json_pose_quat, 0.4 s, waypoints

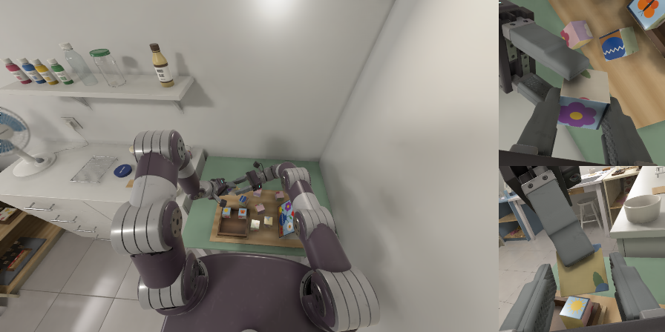R 475 112 178, -43 89 -15, 90 42 -8, 54. L 461 140 185, 52 -46 -72, -36 65 -67, 41. Base. Camera 21 7 874, 65 5 -76, 8 -100 0
{"right": {"position": [0.475, 0.112, 0.178], "rotation": [0.566, -0.429, -0.625, -0.325], "gripper": 0.054}, "left": {"position": [0.461, 0.140, 0.185], "rotation": [0.197, -0.272, 0.887, -0.318], "gripper": 0.041}, "base": [0.000, 0.000, 0.000]}

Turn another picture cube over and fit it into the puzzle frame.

{"right": {"position": [0.491, 0.073, 0.185], "rotation": [0.542, -0.440, -0.641, -0.319]}, "left": {"position": [0.449, 0.142, 0.186], "rotation": [0.206, -0.265, 0.896, -0.292], "gripper": 0.035}}
